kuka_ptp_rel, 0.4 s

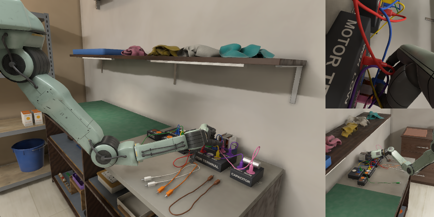R joints 38 33 72 67 -60 -134, 793 -320 80, 87 -32 -38, 41 90 17, 0, tips 21 41 129, 26 66 132, 8 54 76, -14 52 67. Torso joints 501. Base. Camera -25 -810 468, 65 72 -25, 75 -66 3

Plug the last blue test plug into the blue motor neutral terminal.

PTP_REL {A1 0.25, A2 0.09, A3 -1.52, A4 1.80, A5 -0.51, A6 -3.62}
SET_index({index_x -1.0, index_y 0.2, index_z 0.5})
